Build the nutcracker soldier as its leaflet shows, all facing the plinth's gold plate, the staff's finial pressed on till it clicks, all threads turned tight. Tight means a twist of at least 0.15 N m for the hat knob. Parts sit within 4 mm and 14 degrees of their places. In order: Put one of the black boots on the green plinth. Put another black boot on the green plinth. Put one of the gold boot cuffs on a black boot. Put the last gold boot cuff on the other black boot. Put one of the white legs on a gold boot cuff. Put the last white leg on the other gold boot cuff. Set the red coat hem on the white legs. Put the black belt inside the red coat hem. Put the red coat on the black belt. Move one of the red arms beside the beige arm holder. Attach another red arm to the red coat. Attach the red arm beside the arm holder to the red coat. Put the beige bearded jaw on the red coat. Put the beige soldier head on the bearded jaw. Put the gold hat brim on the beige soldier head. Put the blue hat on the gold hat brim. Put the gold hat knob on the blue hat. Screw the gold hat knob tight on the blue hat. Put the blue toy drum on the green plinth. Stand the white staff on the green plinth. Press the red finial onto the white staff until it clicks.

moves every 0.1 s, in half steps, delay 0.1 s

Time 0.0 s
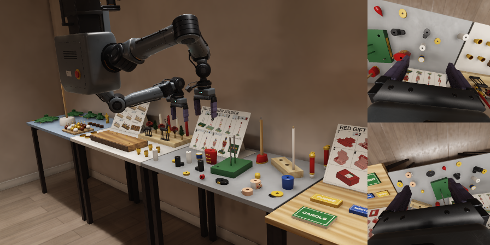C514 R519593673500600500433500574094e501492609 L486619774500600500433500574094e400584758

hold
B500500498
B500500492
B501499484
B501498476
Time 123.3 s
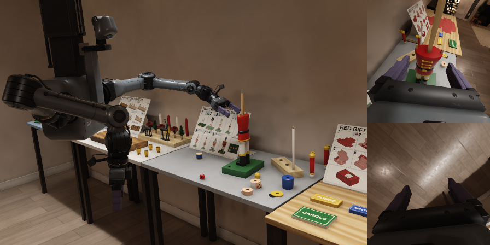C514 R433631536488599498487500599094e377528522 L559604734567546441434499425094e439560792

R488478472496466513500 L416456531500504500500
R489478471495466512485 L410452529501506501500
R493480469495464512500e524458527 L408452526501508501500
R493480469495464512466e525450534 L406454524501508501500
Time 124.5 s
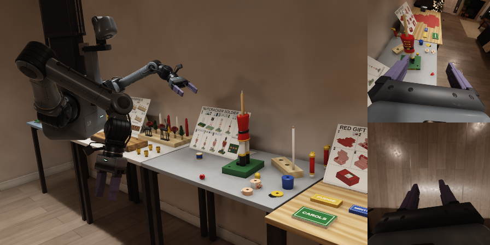C514 R428617516477593470421500561050e384508536 L502575749559548435426500433094e389569805

R496480466489466506500 L458476510500504500500
R496480466489466506500e476494499 L477488504
R496478466487464505500e461506486 L492496500
R496480466487464502500e457506487
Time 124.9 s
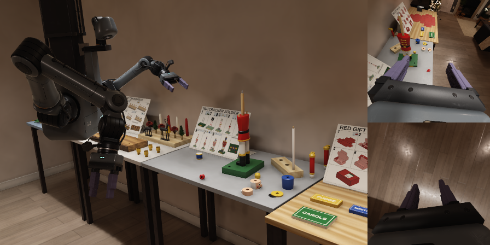C514 R427612508484588456406500534050e380505537 L489569751557548433423500436094e382571804

R496480466487466502500e459498497
R497480468487466502500
R499480466487464502500
R497480468489464500500
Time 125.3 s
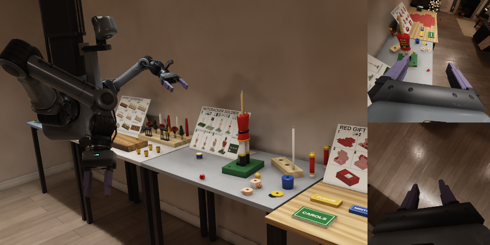C514 R426608501494584446401500511050e370506535 L489569751556548433423500436094e382570804

R499480469487466499500
R499480469486466498500
R499480469487464496500
R499478469490464496500
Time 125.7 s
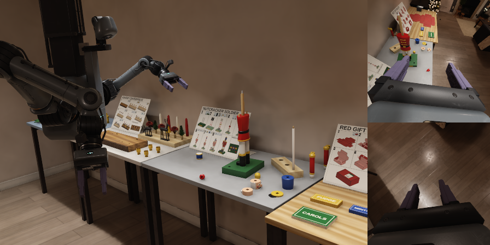C514 R426604494510578439401500483050e357506536 L489569751556548433423500436094e382570804

R499478472490464496500
R499478472488466495500e434504524
R499480475488470495500
R499484480491474495500
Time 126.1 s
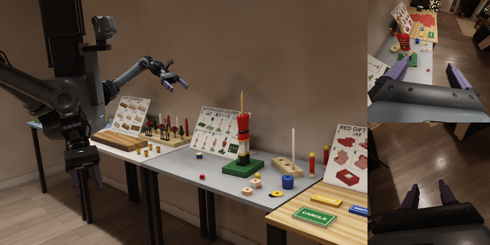C514 R426599487529572438410500457050e341508539 L489569751556548433423500436094e382570804

R500488489494482497500
R500494494499490499500
hold
R501500499499500499500
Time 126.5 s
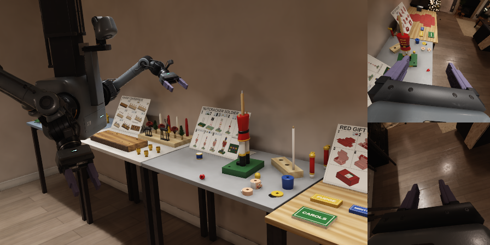C514 R426596483542568440418500442050e334509542 L489569751556548433423500436094e382571804

hold
hold
B501501504
B503503515
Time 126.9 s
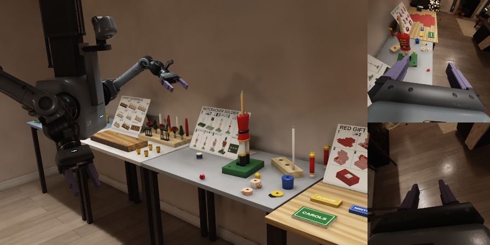C514 R426596483543567440418500442050e334509542 L489569751556548433423500436094e382571804

B507506530
B510509545
B512512557
B513514565
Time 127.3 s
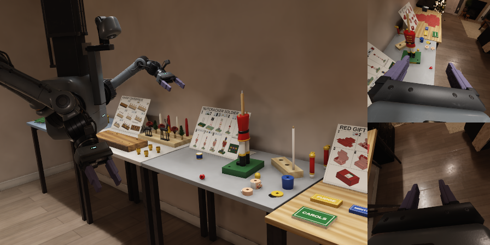C514 R444596490548567444424500436050e347509541 L484569763562548438429500430094e373571807

B514514568
B514513567
B513512562
B511511552
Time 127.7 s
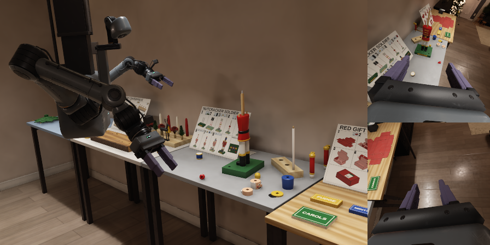C514 R484596514558568454438500421050e379509544 L468569789573548452445500417094e351571809

B508508540
B505505524
B502502511
B503501510
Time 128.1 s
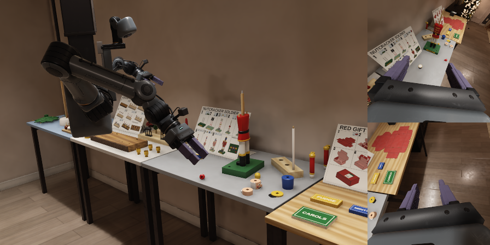C514 R506596532563568462448500414050e399509549 L456569803579548461455500410094e337571808

B506502523
B511504540
B515506554
R501500502 L501498502 B518507563
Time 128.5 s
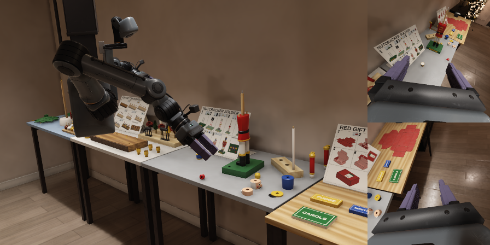C514 R518596543566568467455500411050e410509552 L449569809581548467462500407094e330571806

B519507567
B519507567
B517507563
B515506556
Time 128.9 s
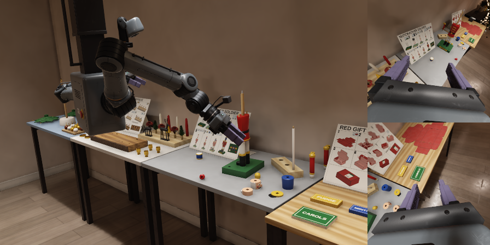C514 R549596578571568480474500404050e441509565 L427569825586548484482500402094e311571798

B512504544
B508503529
B504501514
B502500509
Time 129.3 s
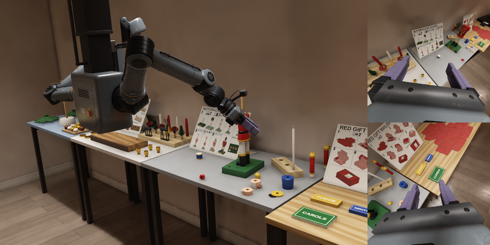C514 R565596604573568490486500401050e460509577 L412568833588548495495500400094e299571790

B505499519
B510499535
B515499549
B518499560
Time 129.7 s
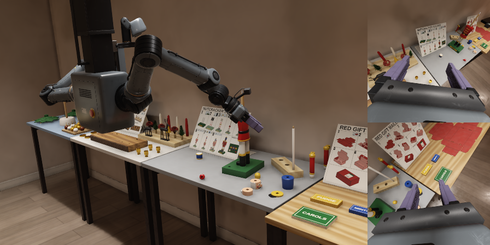C514 R570596613573568494492500400050e469509582 L405569834588548500500500400094e295571785

B520500566
B520500568
B520499566
B518499559
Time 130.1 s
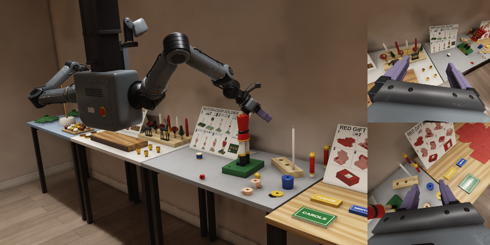C514 R587596652573568508511500401050e494509604 L384569838586548516519500402094e284571768

B514499549
B510499535
B506499519
hold
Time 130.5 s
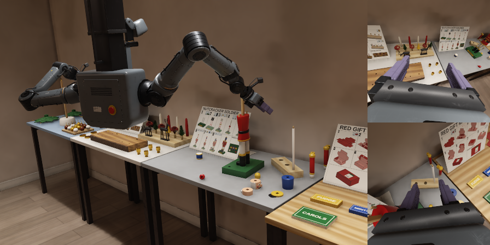C514 R596596690571568520527500404050e511509623 L364569838582548531535500406094e278571754

hold
hold
hold
hold
